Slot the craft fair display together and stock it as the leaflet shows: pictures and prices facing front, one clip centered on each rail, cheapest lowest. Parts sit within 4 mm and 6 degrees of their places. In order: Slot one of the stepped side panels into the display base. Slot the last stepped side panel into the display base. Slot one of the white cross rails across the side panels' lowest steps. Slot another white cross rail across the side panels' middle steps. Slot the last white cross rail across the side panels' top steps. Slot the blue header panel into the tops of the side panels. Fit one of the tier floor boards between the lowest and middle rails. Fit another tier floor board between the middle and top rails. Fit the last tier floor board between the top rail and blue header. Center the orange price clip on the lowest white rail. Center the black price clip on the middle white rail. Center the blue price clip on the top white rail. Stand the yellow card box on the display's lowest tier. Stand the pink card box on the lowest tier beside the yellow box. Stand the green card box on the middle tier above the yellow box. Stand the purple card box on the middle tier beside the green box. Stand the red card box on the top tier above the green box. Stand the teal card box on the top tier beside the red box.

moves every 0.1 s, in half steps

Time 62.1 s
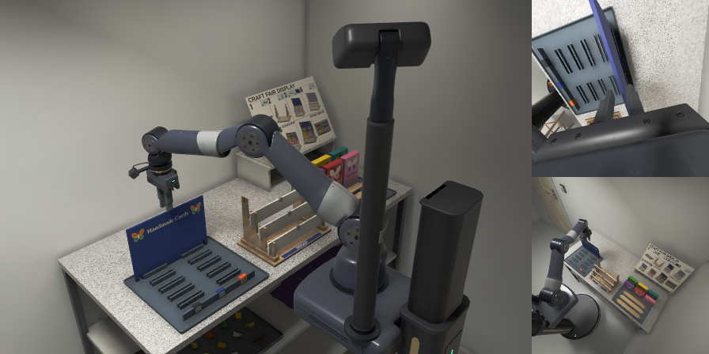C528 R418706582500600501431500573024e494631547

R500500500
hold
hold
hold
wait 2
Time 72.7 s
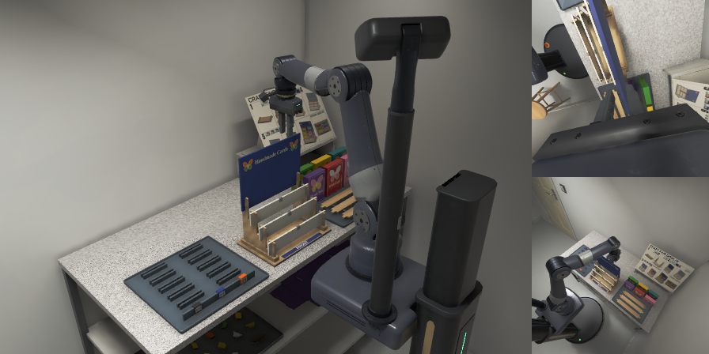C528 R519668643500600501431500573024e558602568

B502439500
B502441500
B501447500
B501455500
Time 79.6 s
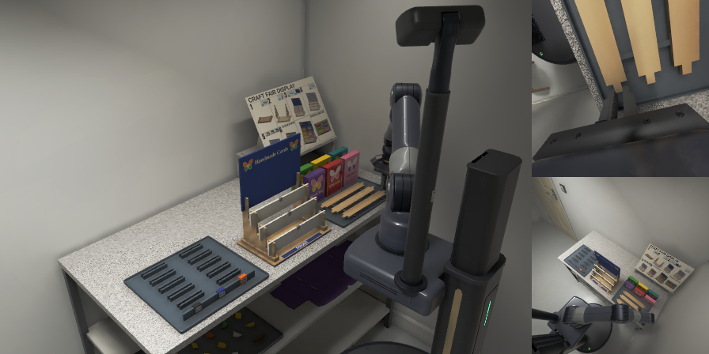C528 R621757689492599493431500572012e615637637

R497482497
R497464494500500500496
R495442493500500500509
R493430490
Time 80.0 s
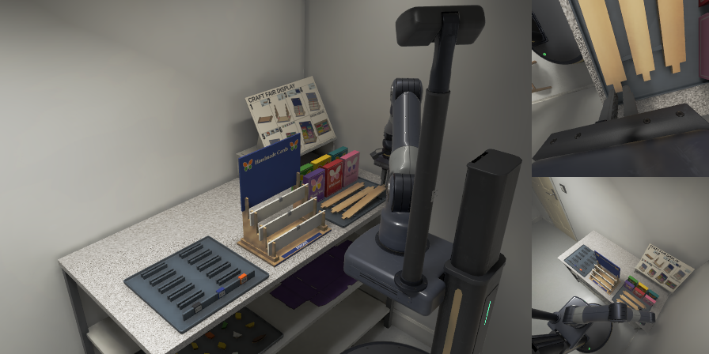C528 R621750689493599493431500572012e614632634

R488424486500500500500
R485424484
R482428481
R479432481
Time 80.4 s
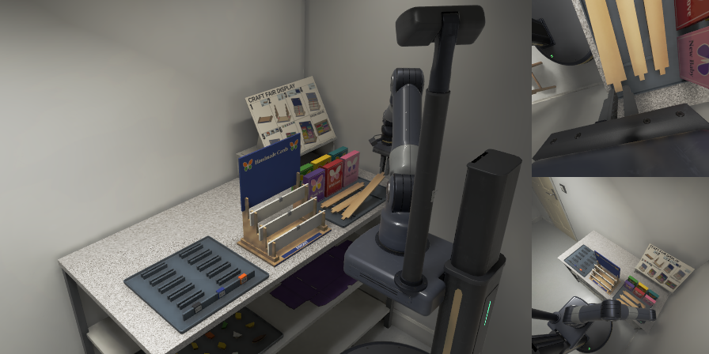C528 R617732685493600493431500572013e612622625

R482448484
R488464486
R494482492
R497492497
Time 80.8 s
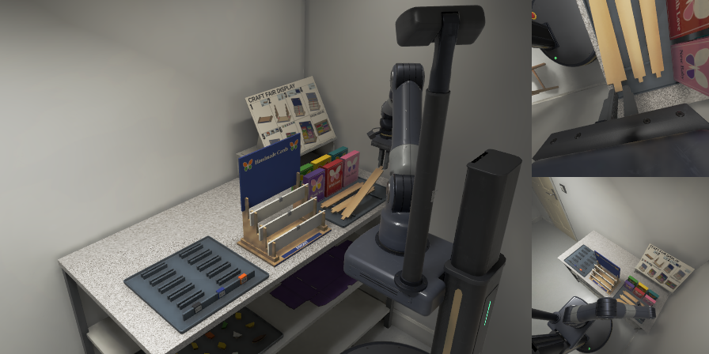C528 R615726683493599493431500572013e610616620

R499496499
hold
hold
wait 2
R501500499500500500490
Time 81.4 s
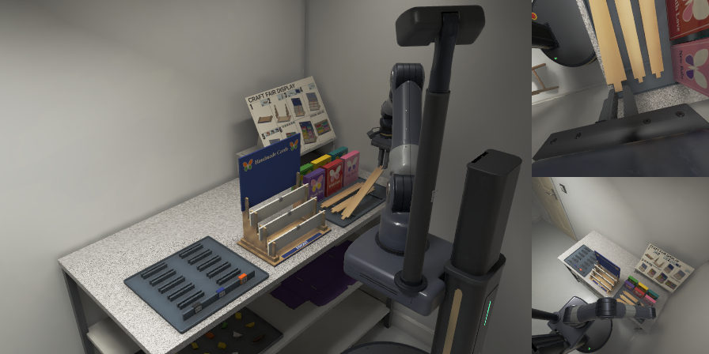C528 R615725683493599493431500572013e610616620

R500496497501500499500
R495482493505500494500
R490464491509500490500
R481442482514500485500
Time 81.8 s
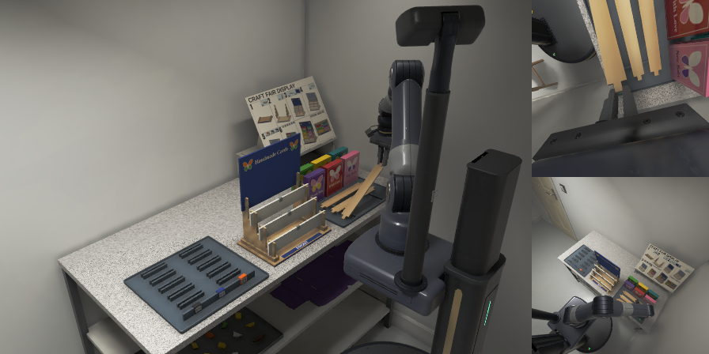C528 R614722682497600497431500572012e608613616

R474422478515500484500
R471410479512500487500
R469406480508500491500
R464404480505500494500
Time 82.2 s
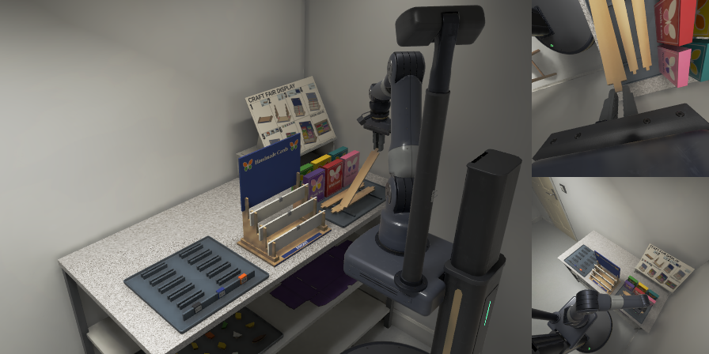C528 R606700677507599507431500572012e602603601

R456412474503500497500
R446436464
R436462452
R428498442493500507500
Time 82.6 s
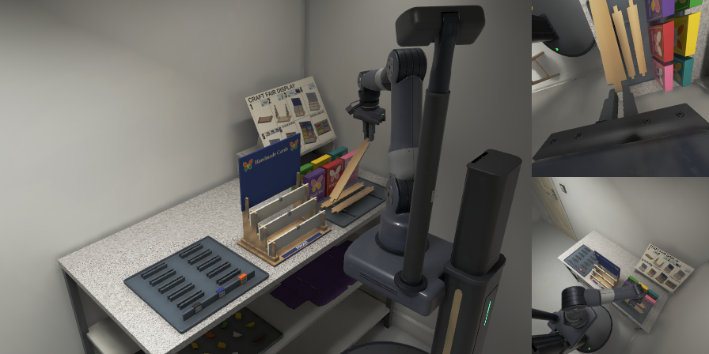C528 R594689669508599508431500572012e599597588

R427528438488500513500
R435554440481500518500
R441568443477500522500
R444576446477500525500
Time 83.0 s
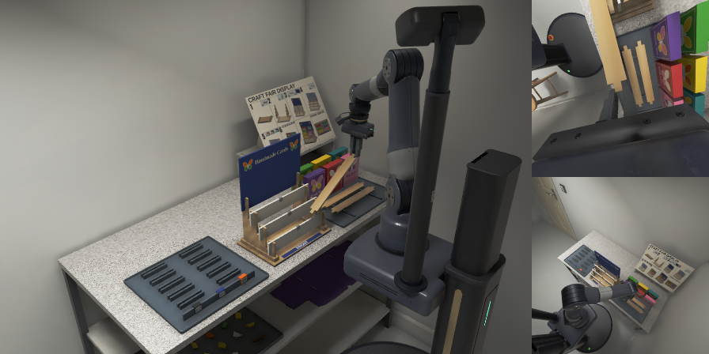C528 R581699657496600495431501572012e596597588

R445576447478500526500
R445576447477500525500
R444574446478500524500
R442572444478500524500
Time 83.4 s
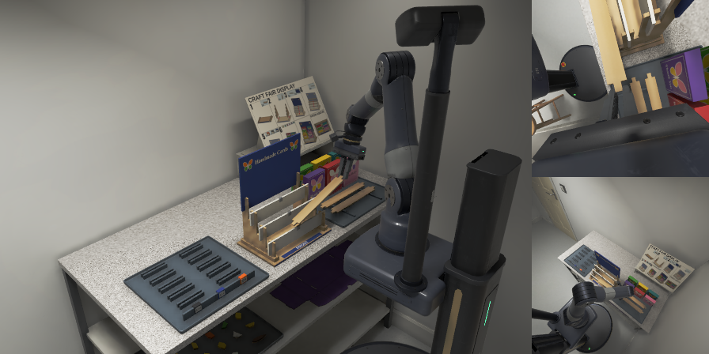C528 R567718644477595477431500572012e594602598

R444568443480500522500
R447568443480502522500
R450562445481502521500
R457552455484502518500
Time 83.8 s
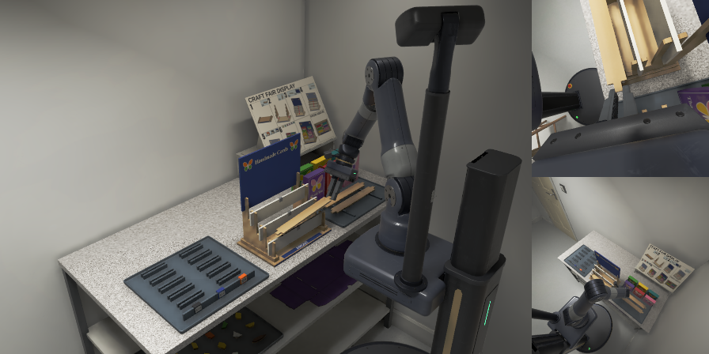C528 R555732632463585464431501573012e589609609

R466540466489502515500
R477522484495502509500
R484510499497504503500
R490504505499504501500
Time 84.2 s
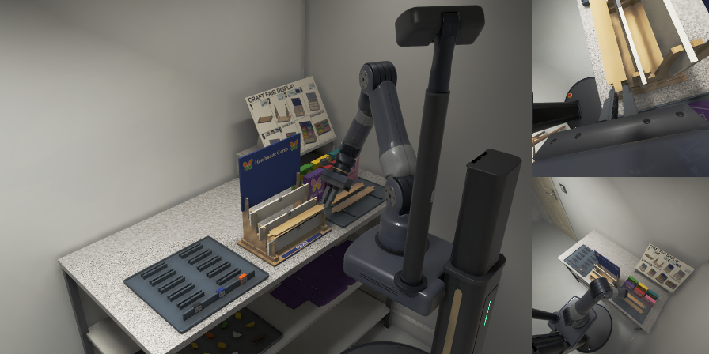C528 R550737629457582461433500574012e586613615

hold
hold
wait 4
R497498500
R494498500
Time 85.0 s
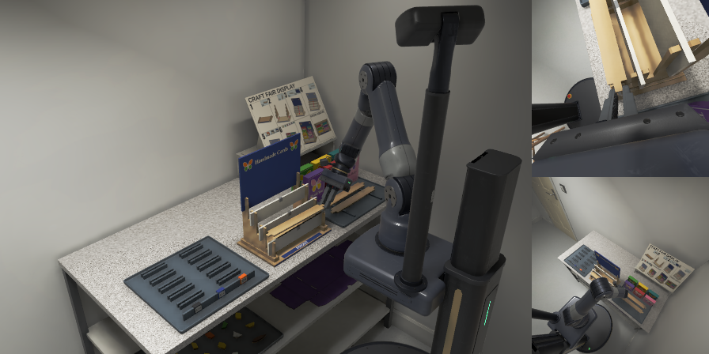C528 R550737630457582462433500575012e585614615

R492498503
R492500506
R489500509499496501500
R491500510
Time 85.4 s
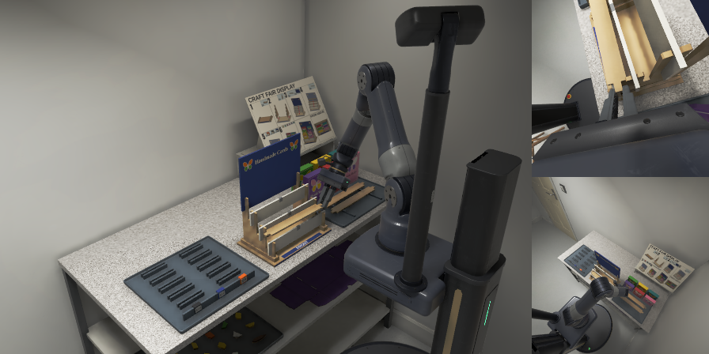C528 R548737631457581461433500574012e584615616

R493502507500498500500
R496504504
R499508501
R500512500
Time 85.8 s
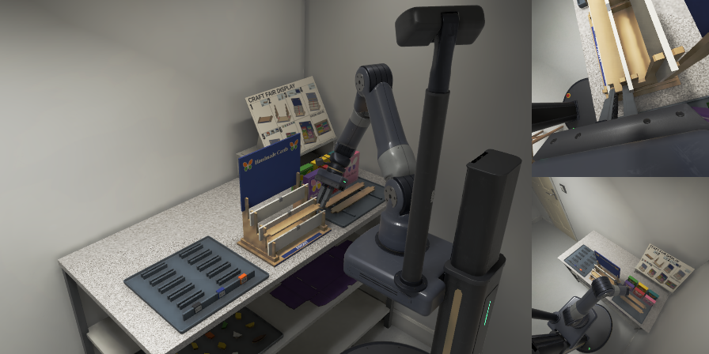C528 R546738632458581460432500573012e583616617

R501514499
R501516501
R503518500
R501520499500500500500
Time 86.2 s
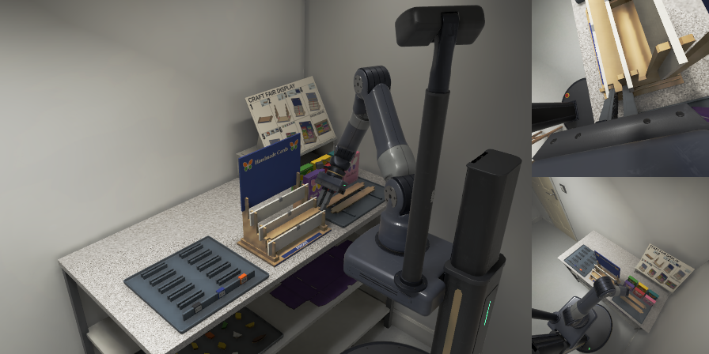C528 R547742632458581460432500573012e582618620

R500524497
R500530500
R500534500500498500500
R501534499
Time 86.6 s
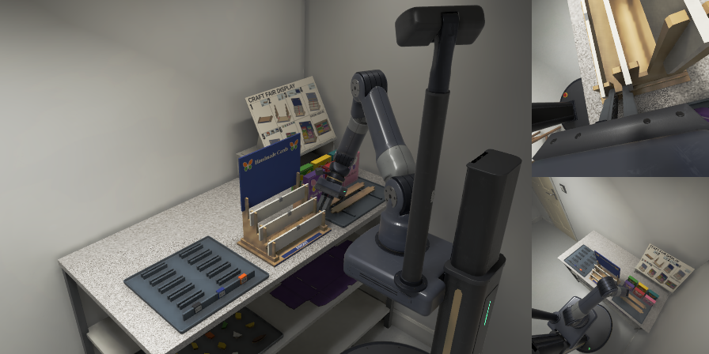C528 R546749632458581460431501573012e581623624

R501522499
R501510499
R501504499
hold
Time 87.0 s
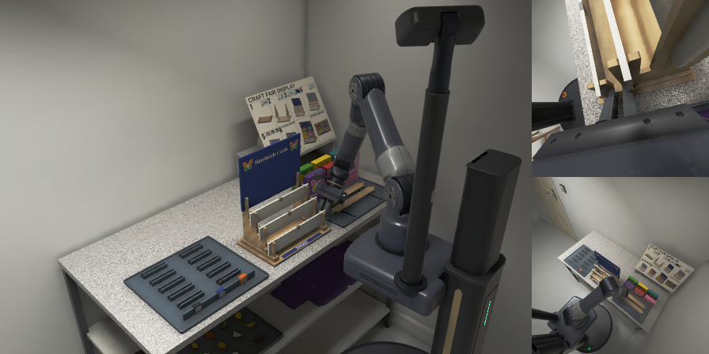C528 R546752632458581460431501572012e580626626

hold
hold
hold
R501500499500500500510
R501500499500500500504
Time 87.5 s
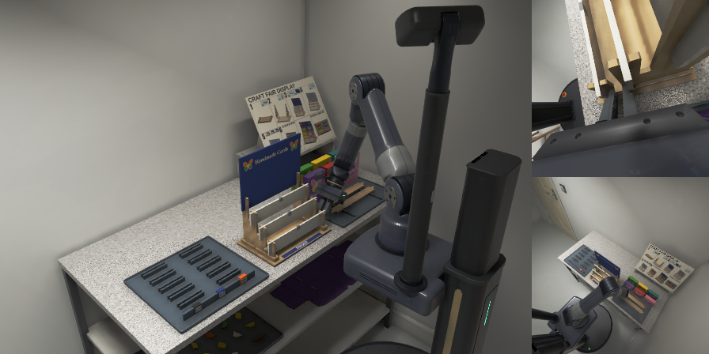C528 R546752632458581460431501572012e580626626

R506498503
R514494508
R521488519
R528482526503500497500
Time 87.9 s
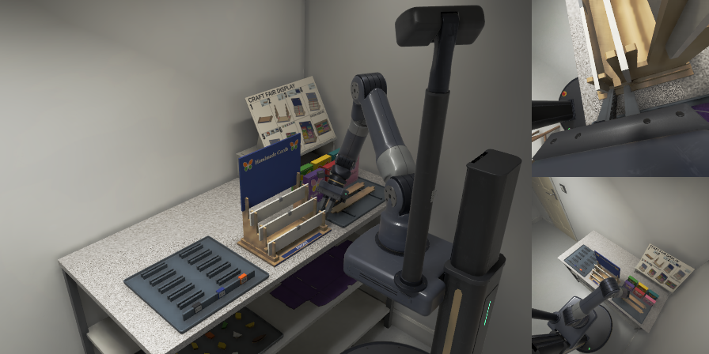C528 R549751634458581460431501572016e582625626

R540482537505500494507
R553488552508500491500
R565494565511500491500
R571496571511500488500
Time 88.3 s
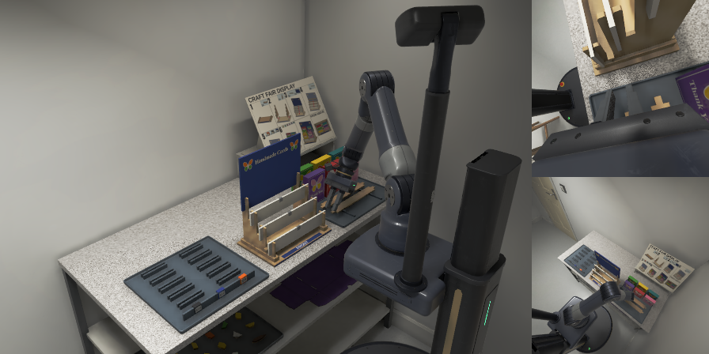C528 R560748646463586465431500573023e589623627

R574498573512498487500
R575500578512498487500
R575502578512500487500
R577502576512500487500
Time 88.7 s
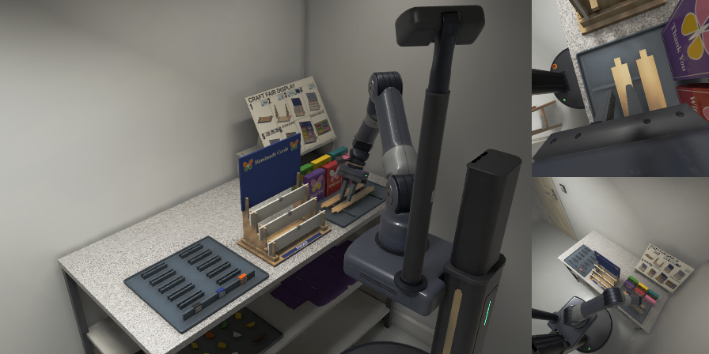C528 R576748663471592472431500572023e596626629

R575502575512500490500
R574502576512500490500
R574502576512500487500
R574502576514500485500
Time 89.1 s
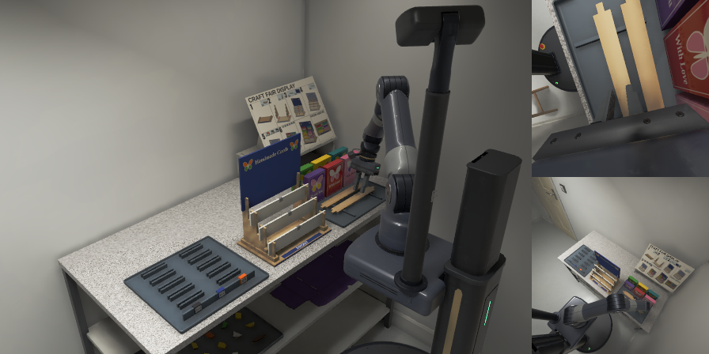C528 R593749679479596480431500572023e603630633

R571504571512500487500
R564506564511500488500
R552506553509500490500
R537506539508500494500
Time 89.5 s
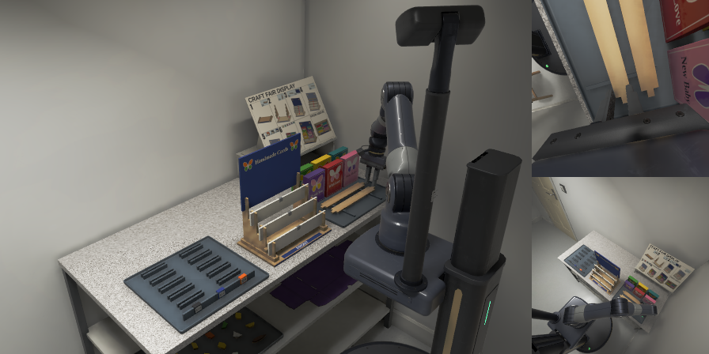C528 R607750694488598488431501572023e608637637

R527510527508500494500
R521516519507500493500
R513512512505500494500
R506508505
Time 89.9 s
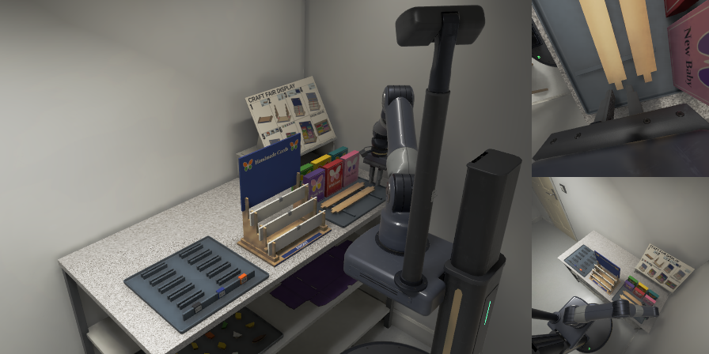C528 R612752699492599492431500572023e609640639

hold
R501500499501500499500
hold
hold
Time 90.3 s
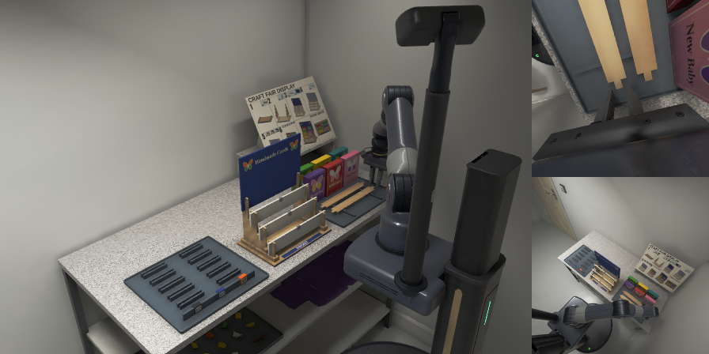C528 R612753699493599493431500572023e609640639

hold
hold
R499504499
R500510500
R501516499
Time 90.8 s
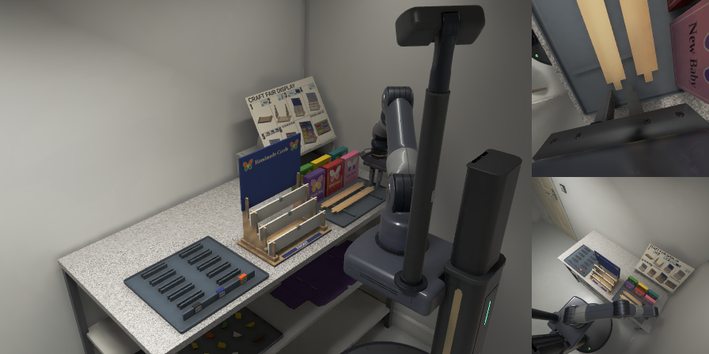C528 R612754699493599493431500572023e609641640

R501516499
R501512499
R500506500
hold
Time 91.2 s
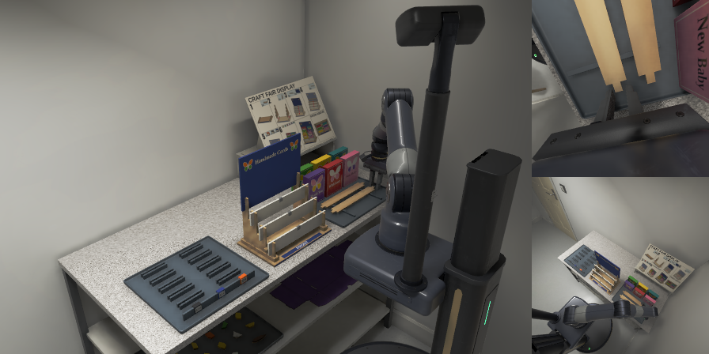C528 R612757699493599493431500572023e610643640

hold
R500498497503500500497
hold
R500498497500500500497
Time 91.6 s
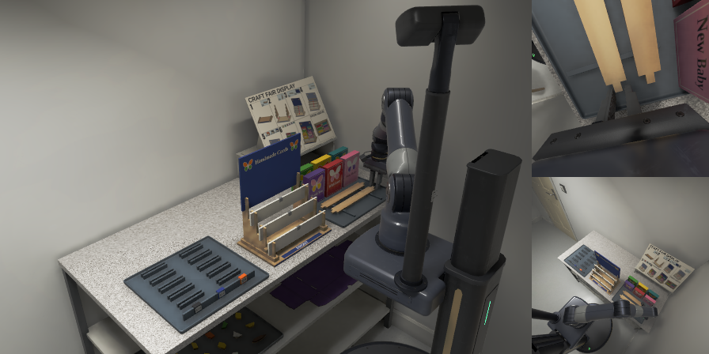C528 R612757699493600494431499572020e610642640

hold
R499500499500500500497
hold
R501498499500500500497
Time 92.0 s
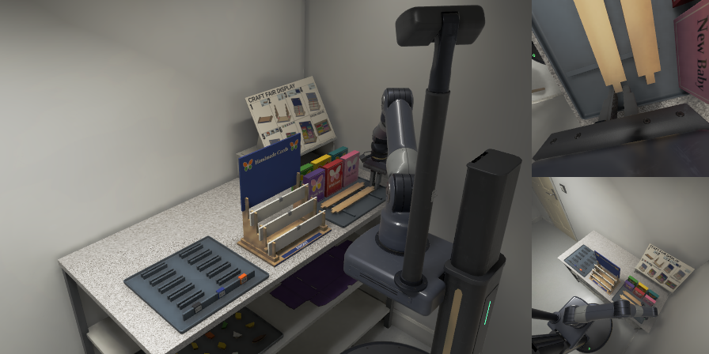C528 R612757699493600494431500572013e609642640

R501498499
R500496497
R497480497
R497462497
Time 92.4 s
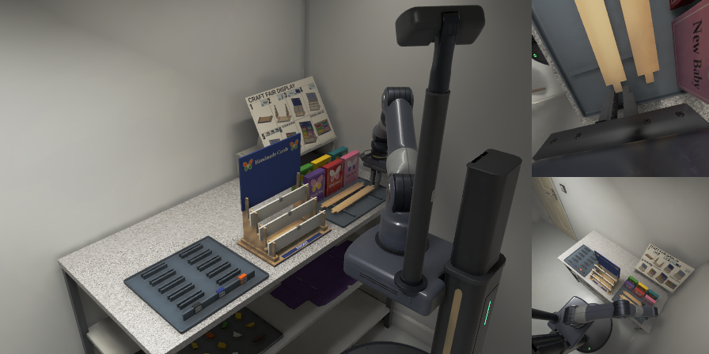C528 R612755699493600493431500572012e609641640

R495442493500500500496
R493430490500500500509
R488424486
R485424484
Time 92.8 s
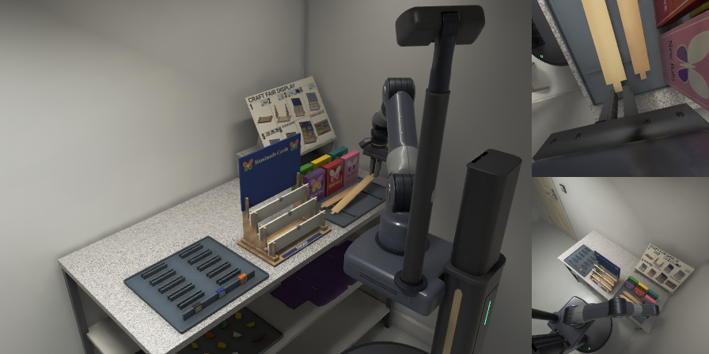C528 R610740697493600494431500572013e608632634

R482426481
R481432480
R484448482
R488466486
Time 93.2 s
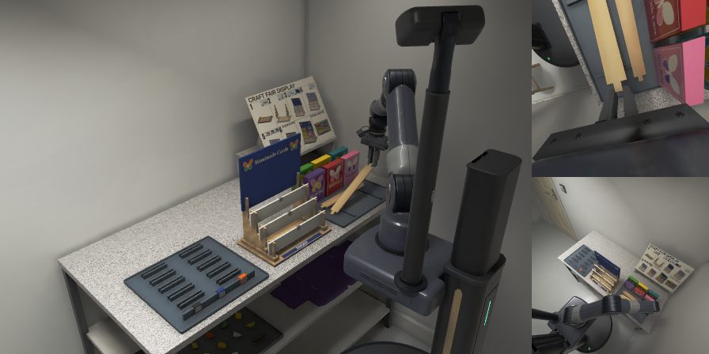C528 R606727693493600494431500572013e606623627

R494482492
R497490497
hold
hold
hold
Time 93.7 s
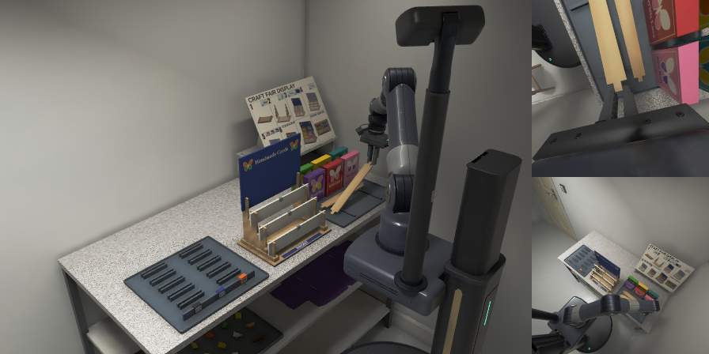C528 R606725693493600493431500572013e605621626

R500498497
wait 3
R501500499500500500490
R500496497
R495482493504500496500
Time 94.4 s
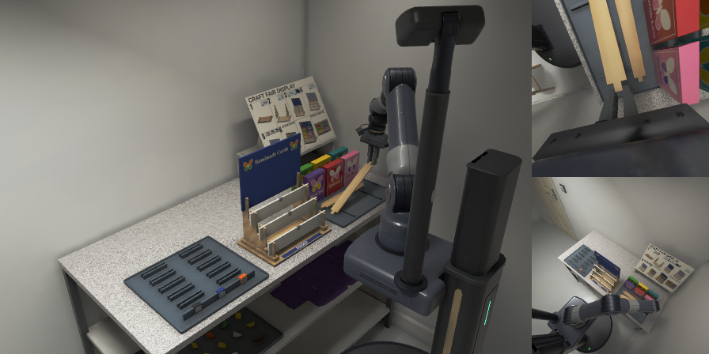C528 R606725693493600493431500572012e605621625

R488464489509500490500
R482442484514500485500
R479426478515500484500
R478412480511500488500
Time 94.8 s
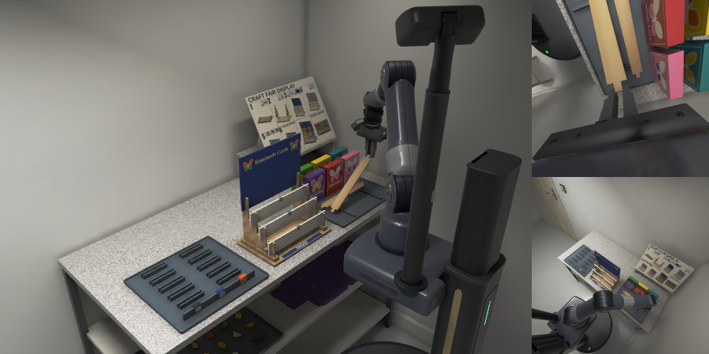C528 R602714690503600503431500572012e601612615

R479402481507500493500
R481402482504500496500
R478400483504500496500
R471404479
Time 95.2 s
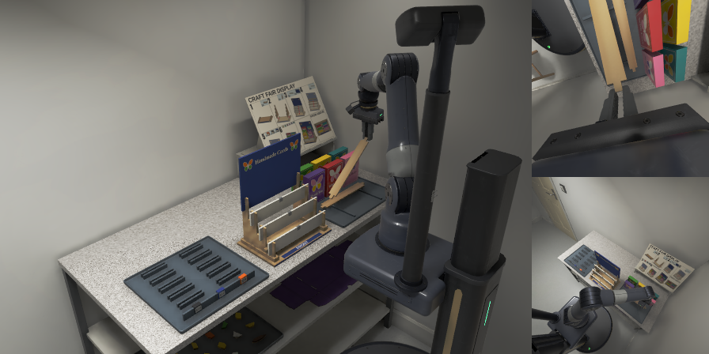C528 R598692686508599508431500572012e599604603

R463414469501500499500
R453440460
R443468450497500503500
R435504440492500509500
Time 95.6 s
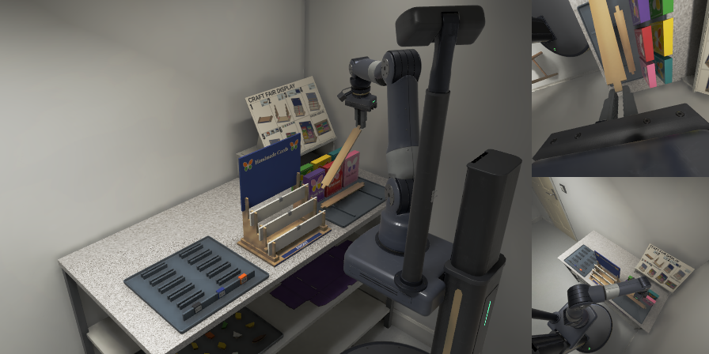C528 R587679678508599508431500572012e596599592

R432532438486500515500
R437556439481500518500
R442568444478500521500
R445576447477500525500
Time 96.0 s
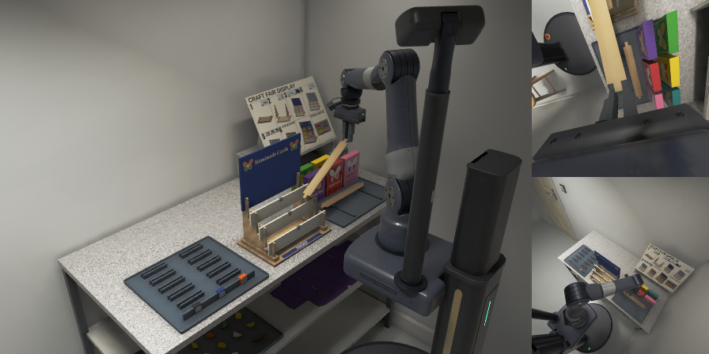C528 R573690665496600495431500572012e594599591

R445576447477500525500
R445574447478500524500
R445572447478500524500
R445570444478500524500
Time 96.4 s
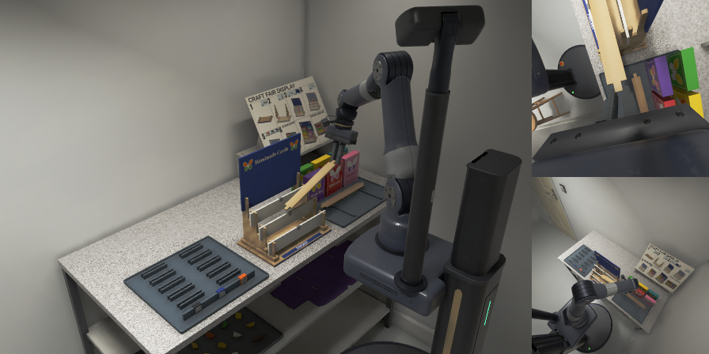C528 R562704654480596481431500572012e591602598

R445566444480502522500
R445566444481502521500
R450564445481502521500
R458552454484502518500
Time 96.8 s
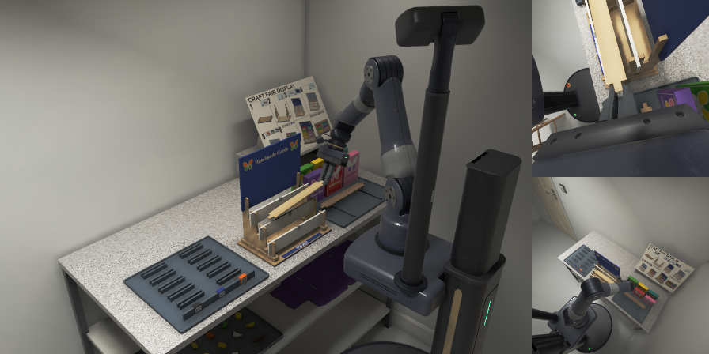C528 R549721641464586465432501573012e587608607

R467536467489502515500
R477520484495502509500
R484510499497504503500
R490504505
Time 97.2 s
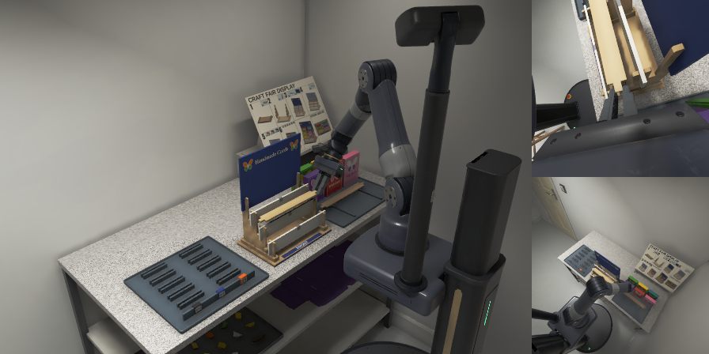C528 R543727637457582462433500575012e584611611

hold
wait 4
R500498500
hold
hold
